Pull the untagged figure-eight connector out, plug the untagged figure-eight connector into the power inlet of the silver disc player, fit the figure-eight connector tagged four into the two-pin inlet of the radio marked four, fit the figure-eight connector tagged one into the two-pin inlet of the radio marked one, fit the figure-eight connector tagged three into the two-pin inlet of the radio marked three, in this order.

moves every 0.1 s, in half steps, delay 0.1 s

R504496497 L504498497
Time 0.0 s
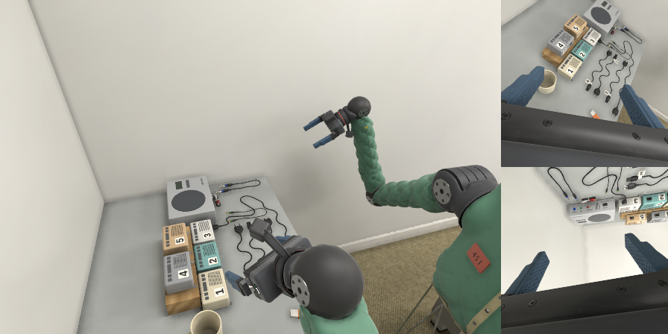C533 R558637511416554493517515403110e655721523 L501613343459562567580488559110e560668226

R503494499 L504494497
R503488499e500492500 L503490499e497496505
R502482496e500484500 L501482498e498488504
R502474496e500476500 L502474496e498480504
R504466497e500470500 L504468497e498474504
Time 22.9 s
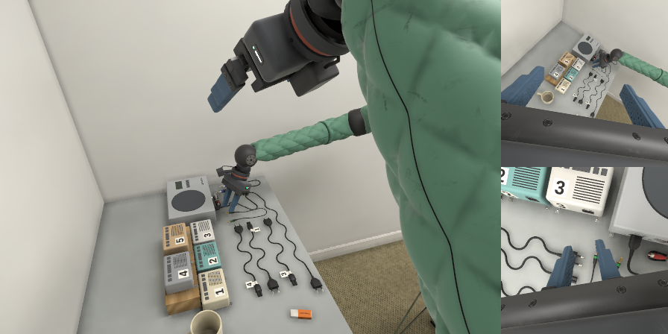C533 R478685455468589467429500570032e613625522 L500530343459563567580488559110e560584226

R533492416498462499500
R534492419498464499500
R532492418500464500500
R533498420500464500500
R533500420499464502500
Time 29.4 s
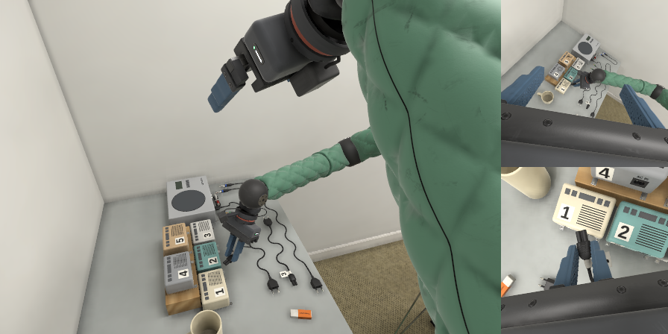C533 R483681397467588466427499568019e599644496 L501529343459563567580488559110e559584226

hold
R495496502502506501500
R487496507502512501500
R479498510500520500500
R471500513500526500500
R469502513502530501500
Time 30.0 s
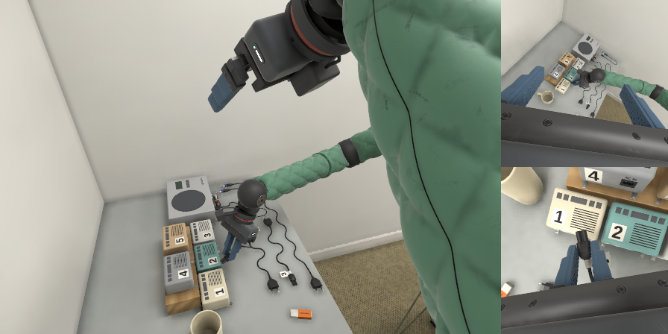C533 R479681399464588470435499576019e598645493 L501529343459563567580488559110e559584226

R469504513502532501500
R470508512502532501500
R470512510501532503500
R474514507501530503500
R478514504500526500500
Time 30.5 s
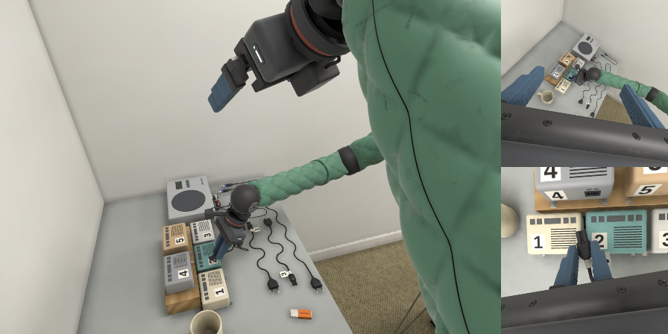C533 R470684403456588483461498592019e597650484 L500529343459563567580488559110e559584226

R485510504500518500500
R491506500502512501500
hold
hold
R502496501
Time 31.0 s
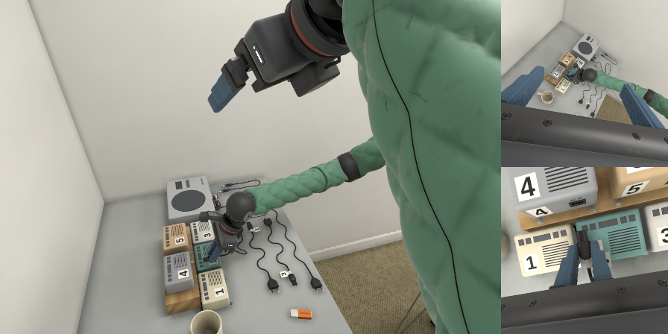C533 R466687403454588489473498596019e596652481 L500529343459563567580488559110e559584226

hold
R500496500
R486496497
R470496494
R466496492e462490474
R470498492
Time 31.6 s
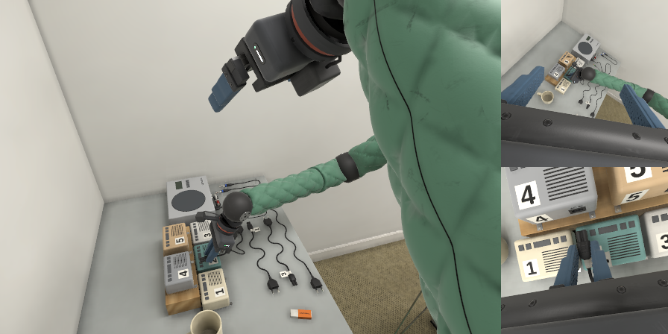C533 R462687402454588489473498596019e592651478 L501529343459563567580488559110e559584226

R479496496499502502500
R492496498
R496496498
R496496498
R495496497
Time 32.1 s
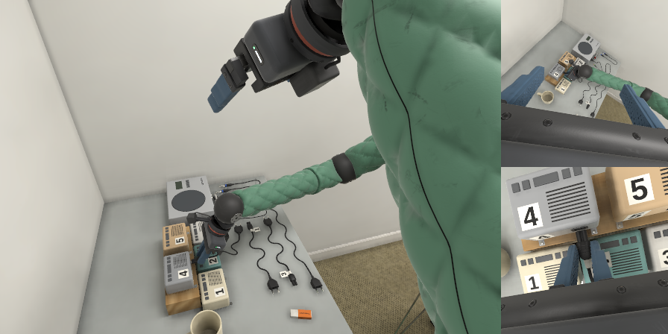C533 R457687401453588489473498596019e589650476 L501529343459562567580488559110e559584226

R489496495
R485498495
R481498493
R479498494499500502500
R479498494
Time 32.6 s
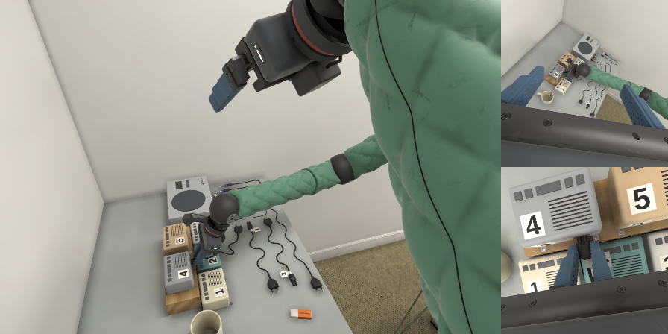C533 R454687401455588489474498596019e586649473 L501529343459562567580488559110e559584226

R480498495
R486498497499500506500
hold
hold
R496498498500500504500
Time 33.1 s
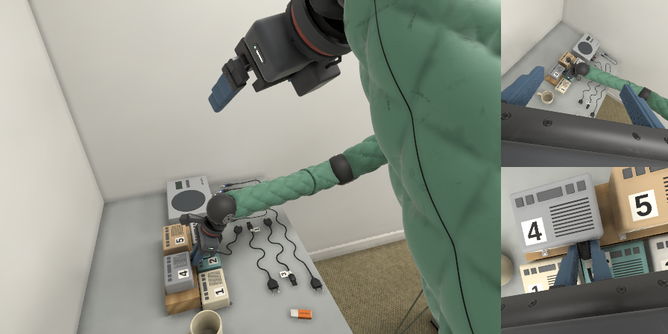C533 R453687400455589489473498596019e585649473 L501529342459562567580488559110e559584226

R503496499501500503500
R504496500
hold
hold
R503496499499500502513
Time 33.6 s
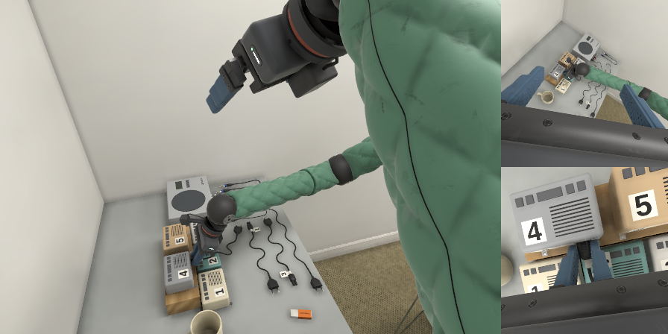C533 R453687400454588489474498596019e586649473 L500530342459563567580488559110e559584226

R501496498
hold
R500498500
hold
hold
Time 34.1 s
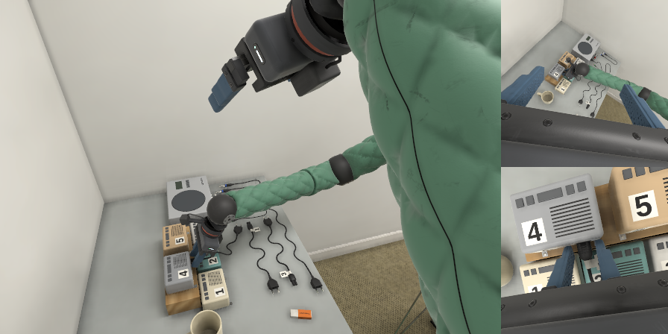C533 R453687400454588489474498596032e586649473 L501529343459562567580488559110e559584226

R503496499
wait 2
R508478502
R513458504500502500500
R519446507500514500500
R524446510500526500500
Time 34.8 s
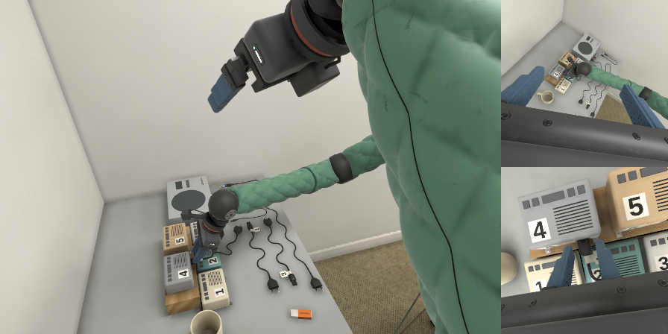C533 R455680401453588491478498598032e587649475 L501529343459562567580488559110e559584226

R530454517500532500500
R532468525500536500500
R535486538500538500500
R538502546500536500500
R540512549500536500500
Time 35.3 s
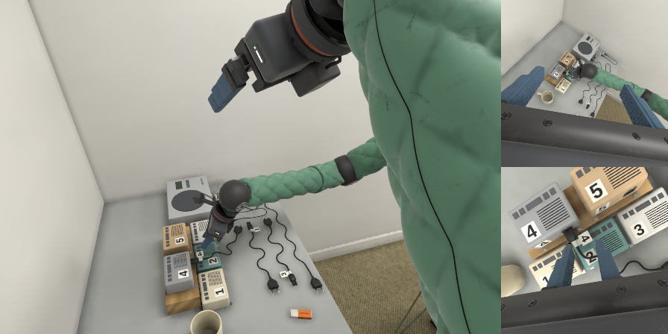C533 R464674410453588506511499599032e593653475 L501529342459562567580488559110e559584226

R540514549502536501500e525514504
R542514550502536501500
R540512549500534500500
R542514550500536500500
R542516550500536500500
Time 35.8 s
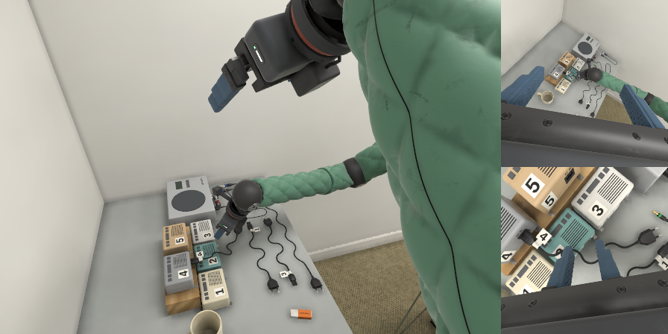C533 R474679424457588522544499590032e603657478 L501529343459562567580488559110e559584226

R541516547500536500500
R541516547502536501500
R542518546502536501500
R539520546500536500500
R542524546500536500500
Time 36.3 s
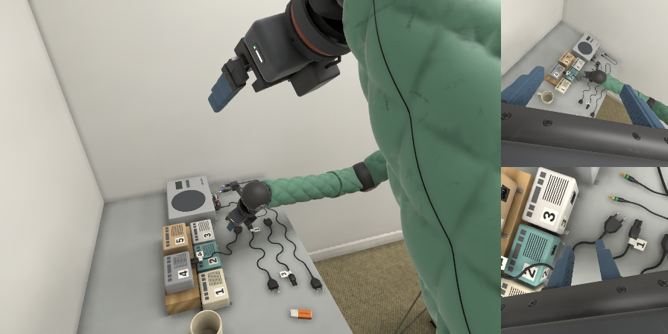C533 R485684437467588534571500570032e613662477 L501529343459562567580488559110e559584226

R540524545500536500500e521512490
R539526544500536500500
R540528545502536501500
R537528538502534501500
R532526534500530500500
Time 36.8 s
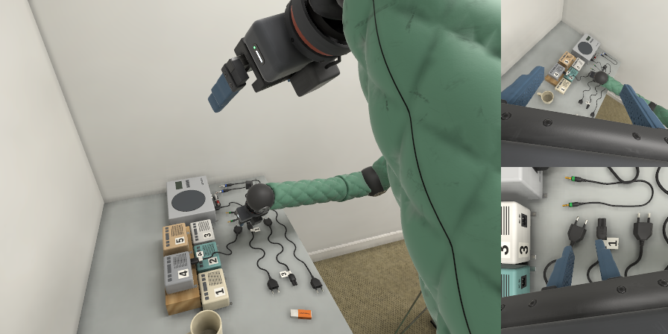C533 R495692449479588543590500543032e621666475 L501529343459563567580488559110e559584226

R526520524500522500500
R518512518500516500500
R509504509
hold
hold
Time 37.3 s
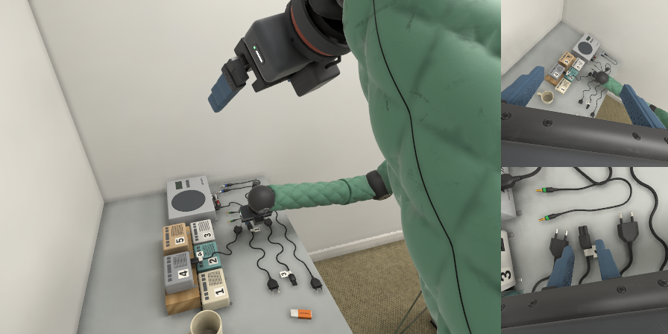C533 R499696453485588545595500531032e624668473 L501529343459563567580488559110e559584226

R500508504502502501500
R496520512502504501500
R496530516500504500500e487498496
R495530515500504500500e487498496
R497524510e488500492
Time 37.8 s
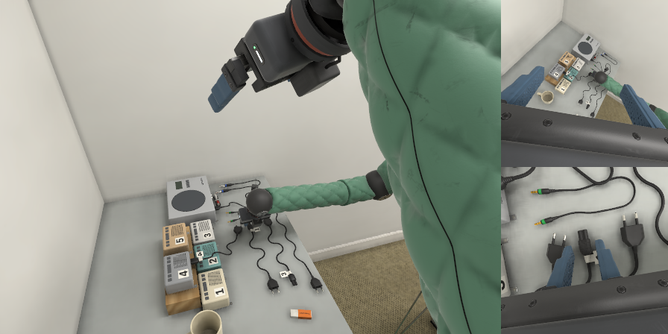C533 R498702456486588546596500528032e624668473 L501529343459563567580488559110e559584226

R501518503500502500500e489502490
R503512499
R502508496
R503504499
R503500499
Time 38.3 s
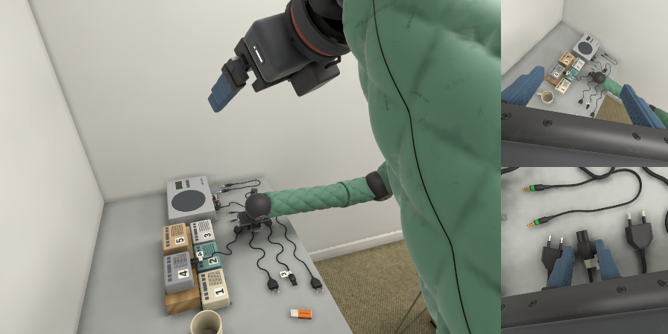C533 R497706456487588546596500527032e624669472 L501529343459563567580488559110e559584226

hold
hold
R502496501500500500468
hold
hold
hold
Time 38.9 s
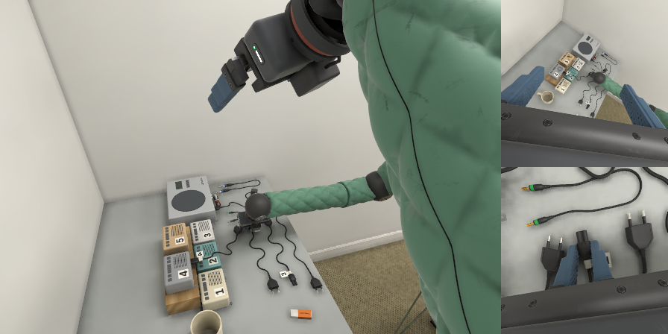C533 R497706457487588546596500527019e624669472 L501529343459563567580488559110e559584226

R501494498
R502478496500498500500
R501458494500494500500
R499446484500484500500
R498444472500472500500
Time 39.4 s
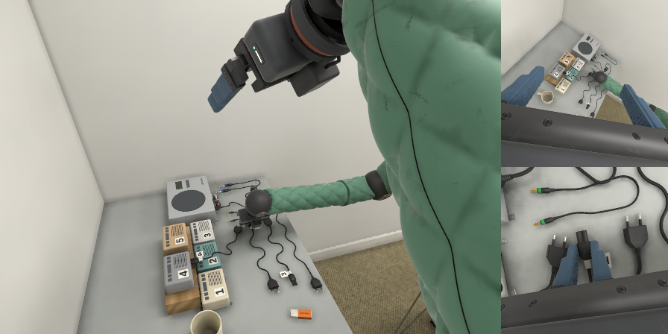C533 R497699455484588545594500533019e624668474 L500529343459563567580488559110e559584226

R499448466500466500500e487482527
R499450462500464500500
R499458457500464500500
R499466453498464499500
R499474448498464499500
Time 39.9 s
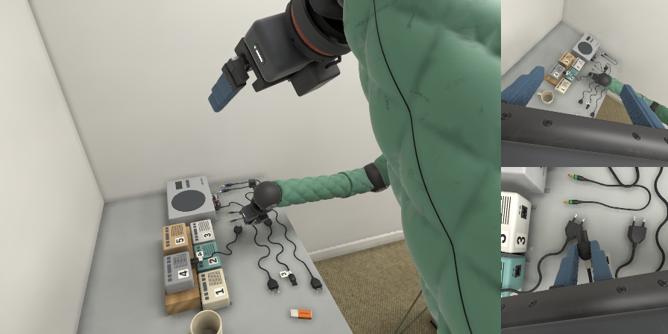C533 R496687444470588538578500563019e623664481 L501529343459563567580488559110e559584226

R498480445500464500500
R498488441500464500500e482490509
R499494435498462499500
R499496435497464501500
R501498436499464502500
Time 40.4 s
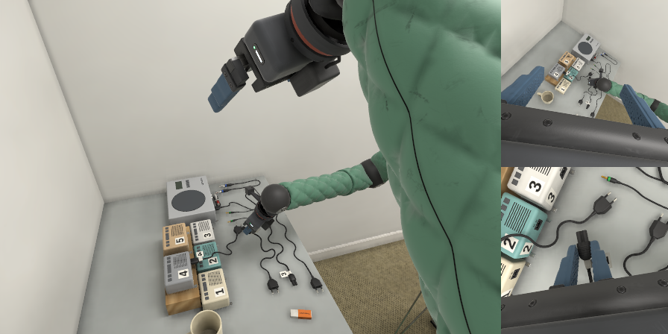C533 R496685428460588525552500585019e621662484 L500529343459563567580488559110e559584226

R501498436500462500500
R501498436498462499500
R501502440498464499500
R499508444500464500500e477490502
R496514449500464500500
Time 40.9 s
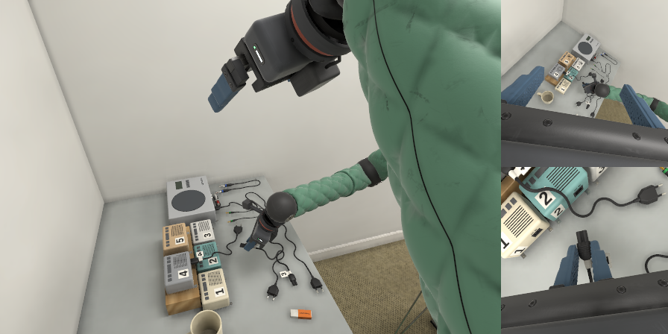C533 R495686411453588510519499598019e617660485 L501529343459562567580488559110e559584226

R496520453498464499500
R496528458497464501500
R495534464497464501500
R494540472500466500500
R493540479500470500500
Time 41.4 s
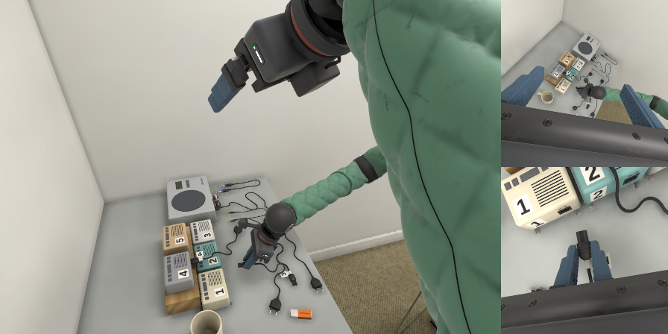C533 R493695400453588493485500599019e614657487 L501529343459563567580488559110e559584226

R496532485498476499500
R498518490498484499500
R500508496500492500500
R502500496
hold
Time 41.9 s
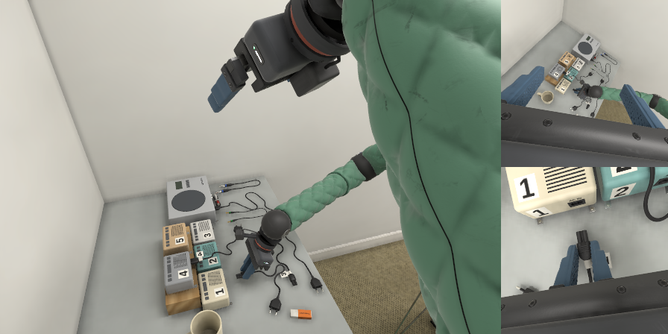C533 R492701397455588487473500596019e613656488 L501529343459563567580488559110e559584226

hold
R486496497
R470496494
R463496493
R470496494
R480496495
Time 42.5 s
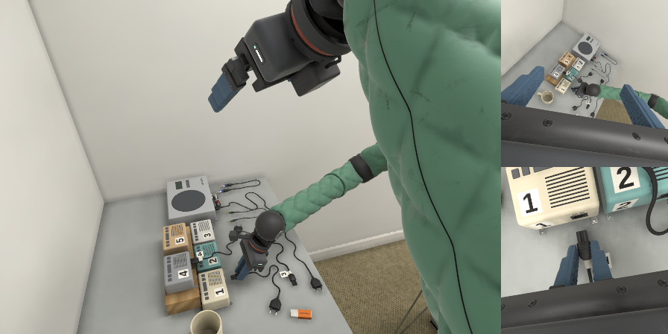C533 R486701396455588487473500596019e608656484 L500530343459563567580488559110e559584226

R489496495
R496496498
R496496500
R492496498
R488496496
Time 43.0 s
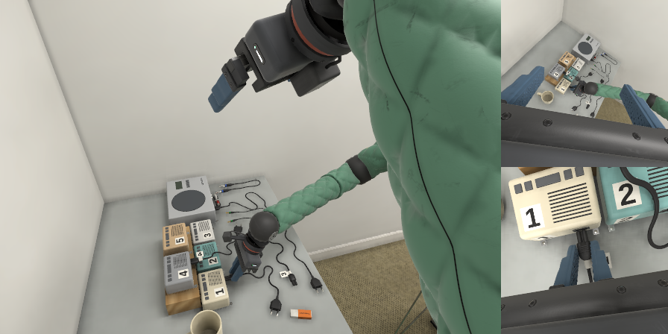C533 R483701395455588487473500596019e606656482 L501529343459562567580488559110e560584226

R485496495
R481496493501500503500
R479496494
R479496494
hold
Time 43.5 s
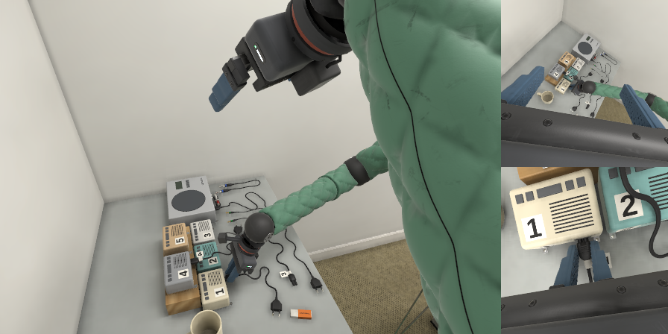C533 R480701395456589488473500596019e603656480 L501529343459562567580488559110e559584226

R485496495497500505500
L501498498
hold
hold
R496496498
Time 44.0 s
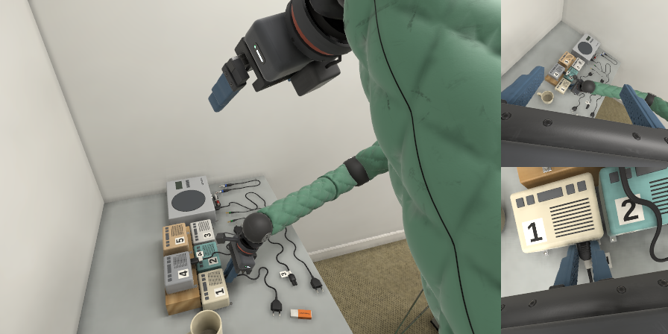C533 R479701394456589487473500596019e603656480 L501529343459563567580488559110e559584226

R503496499499500502500e493496501
R504496500
hold
R504496497 L507496499
hold
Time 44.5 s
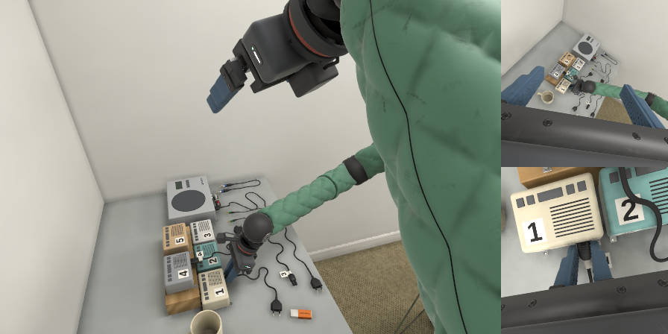C533 R479701394455588487473500596019e603656481 L500530342459563567580488559110e559584226

R504496497500500500513
R503496499 L503496499
R501496498
hold
hold
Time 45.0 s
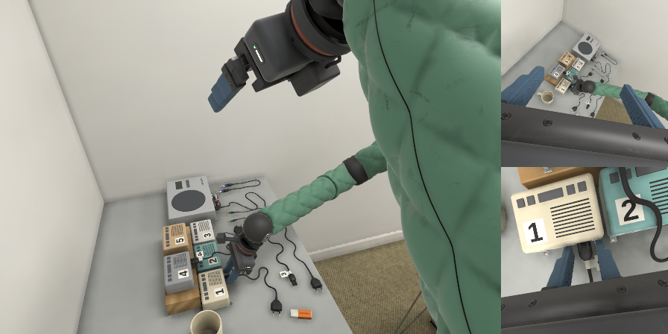C533 R479701394455588487473500596032e603656481 L501529342459562567580488559110e559584226

hold
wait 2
R506478501
R513458502500496500500
R519452503500484500500
R523452503500474500500
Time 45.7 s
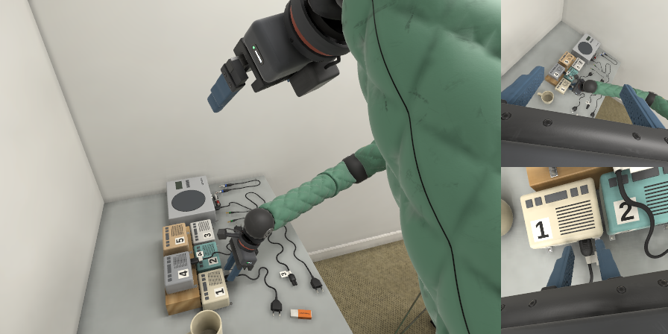C533 R481694395456588485468500595032e603654484 L500529342459562567580488559110e559584226

R526456502500468500500
R530460504500464500500
R536470504500462500500
R541482503500464500500
R547488505500464500500
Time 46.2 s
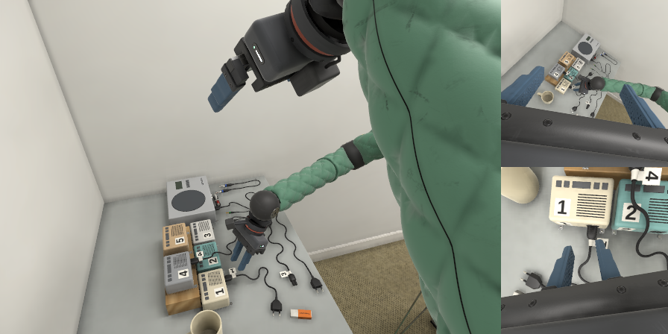C533 R490686395463588472439499579032e603645497 L500529343459563567580488559110e559584226

R551490505498464499500
R553492506498464499500
R553494506500464500500
R553496506500462500500
R551496505500462500500
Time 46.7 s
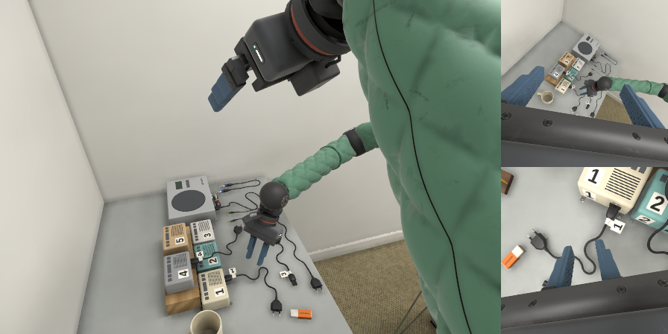C533 R503684398474588461415499553032e608637509 L501529343459563567580488559110e559584226

R549498504501464498500
R550500507501464498500
R548504506500466500500
R547508505500464500500
R547514505501464498500
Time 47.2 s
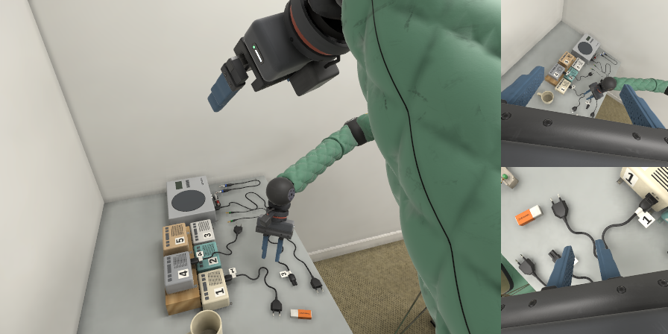C533 R516686400489589455402499522032e610631516 L500529343459563567580488559110e559584226

R544516506499464497500
R545520504498464499500 L504498497
R544522506500464500500
R539524506502466501500
R536524504500468500500
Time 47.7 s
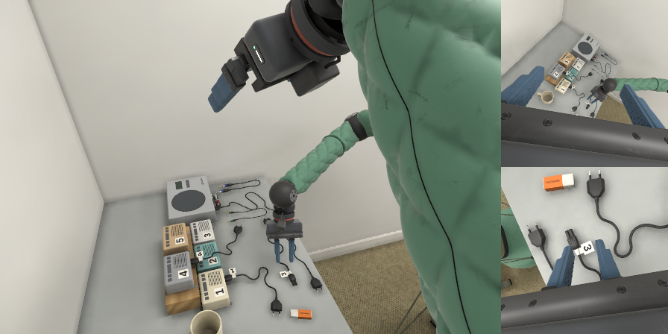C533 R528692402505589454401500488032e611628519 L501529343459563567580488559110e560584226

R528518503500476500500
R519512503501486498500
R509504500501494498500
hold
hold
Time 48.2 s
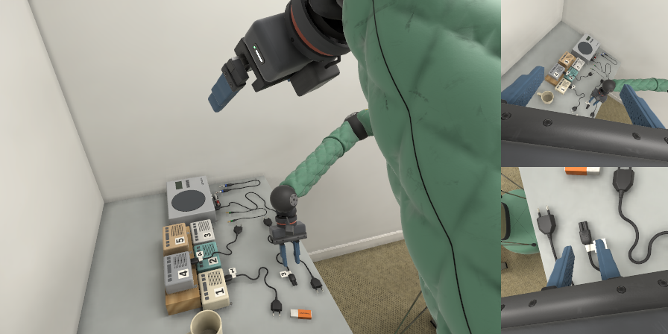C533 R531696403512588455403500476032e611628519 L501529343459563567580488559110e560584226

hold
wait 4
R504508488
R505522480
R507530477502498501500
R505530476
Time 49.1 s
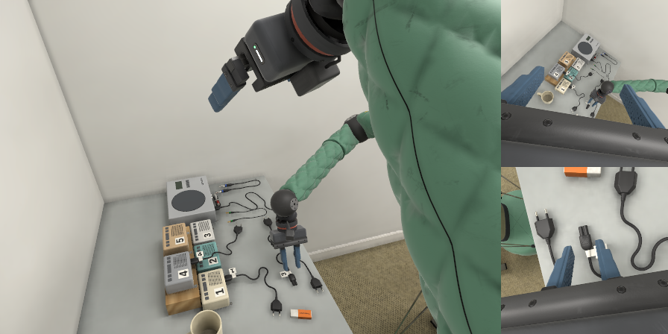C533 R532700399512589455403500475032e610631516 L501529343459563567580488559110e560584226

R504524482
R504518493
R503514499
R502510501
R502504501
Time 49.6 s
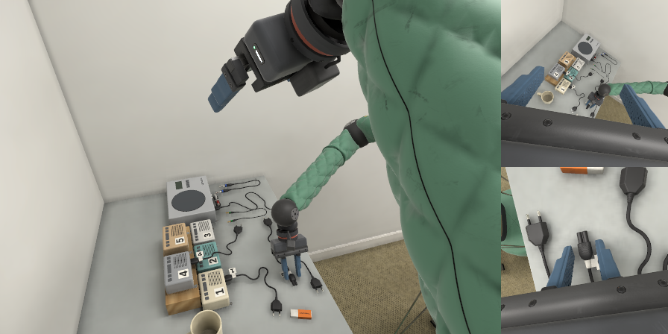C533 R532706397512589455403500475032e610633514 L501529343459563567580488559110e559584226

hold
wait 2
R501496498499500502468
hold
R503498499500500500500
hold
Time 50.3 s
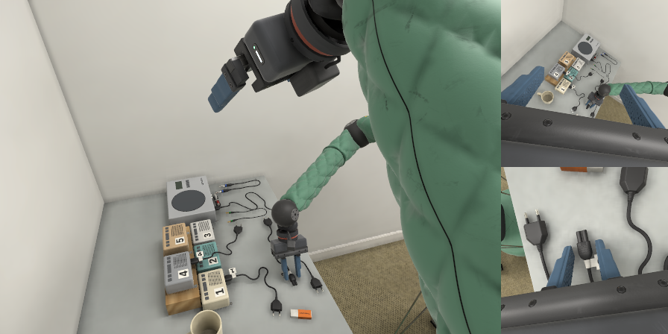C533 R532706397511589455403500475019e611633514 L501529343459563567580488559110e560584226

hold
R501498498
R500486500
R499468502500502500500
R491452509500510500500
R480442521500522500500
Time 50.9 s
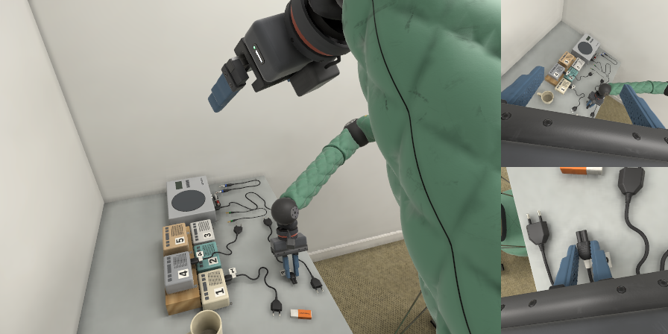C533 R532702398511589455403500477019e611631515 L500530343459563567580488559110e560584226

R471440532500532500500
R467446535500534500500
R461452538500536500500
R459460542500536500500
R456470547502536501500
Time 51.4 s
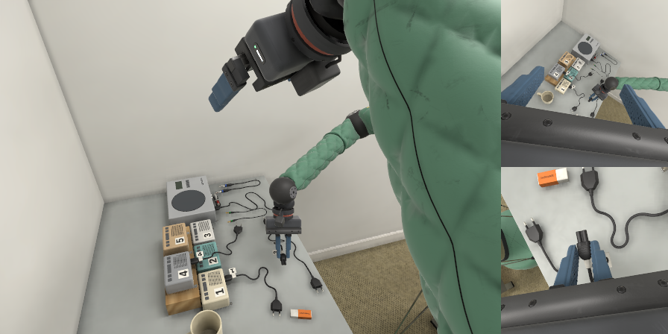C533 R522688408497589454400500507019e614625522 L501529343459563567580488559110e560584226

R453480550502536501500
R451490554500536500500
R450494556499536502500
R452496556501536503500
R452496556502536501500
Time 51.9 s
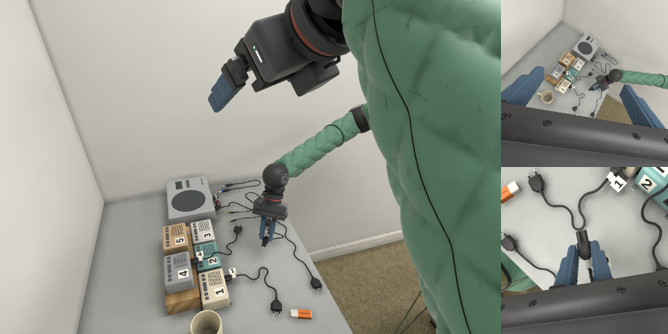C533 R508685423481589458409500540019e617621526 L501529343459563567580488559110e560584226

R452498556502536501500
R449496557502536501500
R450498556502536501500
R453500555499536502500
R454508551499536502500
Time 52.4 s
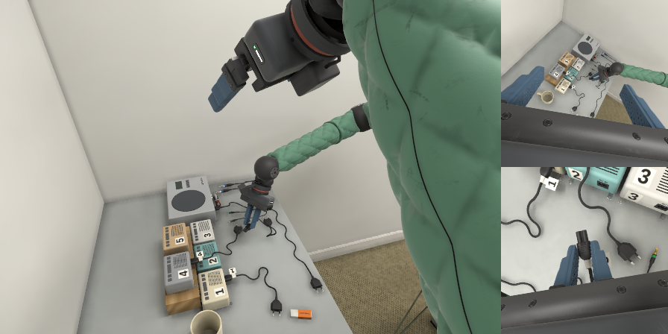C533 R494685438468589467427500569019e617622526 L501529343459563567580488559110e560584226

R457516546502536501500
R460524540502536501500
R462530537502536501500
R465538530502534501500
R471542523502532501500
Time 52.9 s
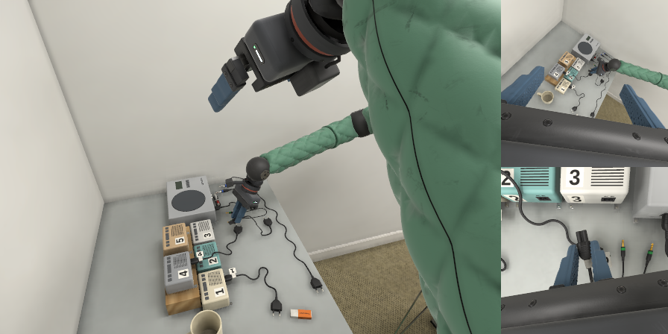C533 R482692450459589479455500589019e616628520 L501529343459563567580488559110e560584226

R479540516502528501500
R486528511502520501500
R494516504500510500500
R499504502500504500500
hold
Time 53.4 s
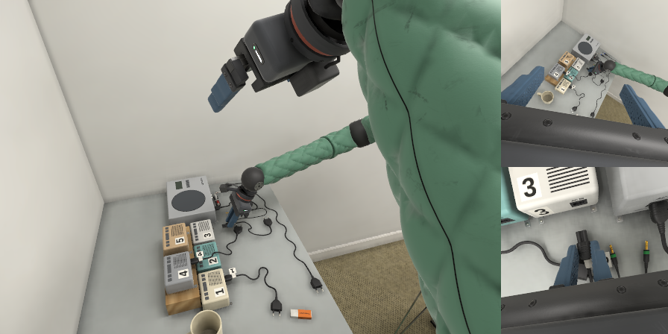C533 R477701454456589487472500596019e615634515 L501529343459563567580488559110e560584226

hold
R485496495502500501500
R468496493
R464496491502502501500
R470496494
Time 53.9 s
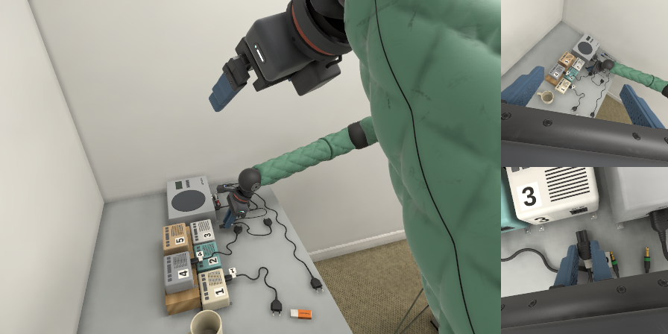C533 R472701453456589488473499596019e610635512 L501529343459563567580488559110e560584226

R480494495
R491494496
R495494497
R496496498
R493496496
